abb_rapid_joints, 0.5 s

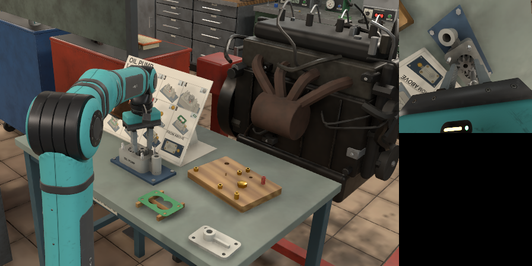R joints -38 2 102 0 76 -37, 543 373 919, 0 0 -100, -97 26 0, 40. Camera -257 -671 1583, 64 64 -42, 71 -70 4
MoveAbsJ [-37.8,1.8,102.1,0.0,75.9,-37.4], vmax, fine, tool0;
g_MoveTo 39.5;

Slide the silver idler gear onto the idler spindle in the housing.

MoveAbsJ [-37.8,1.9,103.0,0.0,74.8,-37.4], vmax, fine, tool0;
g_MoveTo 29.7;
